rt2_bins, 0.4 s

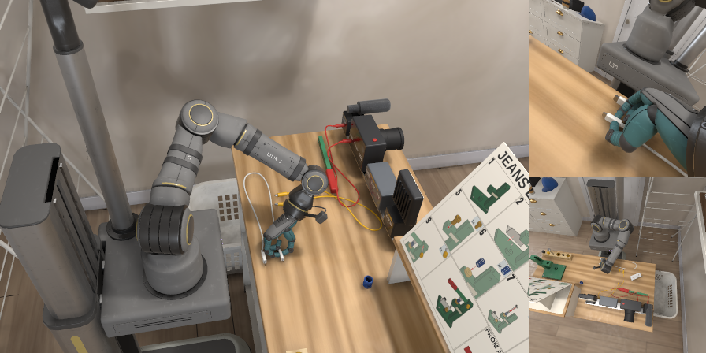R 317 42 -1, 3 -37 -93, -100 -7 0, 0, tips 15 29 90, 16 44 92, 6 36 61. Base. Camera 155 -694 1030, 12 70 -70, 99 -17 0

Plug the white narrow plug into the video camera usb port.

0 128 128 128 128 128 128 255 129 137 121 130 121 120 128 128 126 128 128 128
